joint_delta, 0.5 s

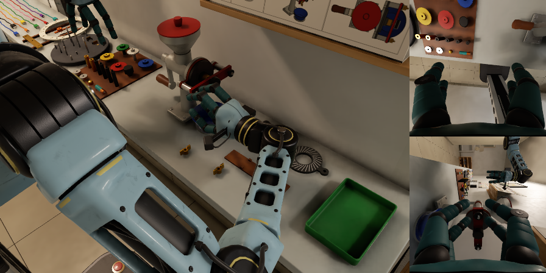R joints 1 48 -20 101 -42 62 83, 413 -123 148, 11 99 0, -1 0 100, 25, tips 19 -21 131, 19 20 131, -19 21 131, -19 -21 131. L joints 90 65 -80 117 95 -99 142, 417 253 223, 0 0 -100, 0 -100 0, 112, tips 19 66 131, 19 -66 131, -19 -66 131, -19 66 131. Torso joints 703. Base. Camera -2 -539 595, 52 51 -69, 64 -76 -8

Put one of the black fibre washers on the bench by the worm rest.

R507493489504494492506501t500500500i500500500m500500500r500500500 L500500500501500500500500 B500500500
